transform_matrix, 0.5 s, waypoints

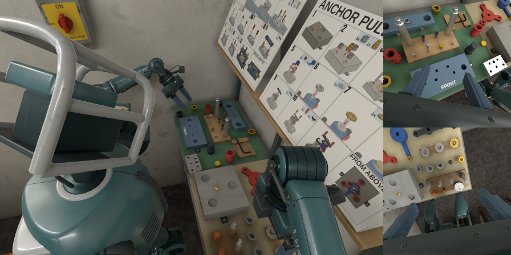R 383 -97 1122, 0 0 -100, 0 -100 0, 110. L 287 530 998, 54 -34 -77, -51 -86 3, 61. Base. Camera 202 -268 1605, 9 72 -69, 99 -16 -3
right matrix: 1.000 -0.002 0.001 0.383 -0.002 -1.000 0.001 -0.097 0.001 -0.001 -1.000 1.122; gripper: 0.110
left matrix: 0.673 -0.507 0.539 0.287 -0.374 -0.861 -0.344 0.530 0.638 0.030 -0.769 0.998; gripper: 0.061
base: 0.000 0.000 0.000

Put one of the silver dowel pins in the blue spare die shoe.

right matrix: 1.000 -0.002 0.000 0.383 -0.002 -1.000 0.001 -0.097 0.000 -0.001 -1.000 1.122
left matrix: 0.382 -0.903 0.197 0.366 -0.774 -0.429 -0.465 0.566 0.504 0.025 -0.863 0.908; gripper: 0.020
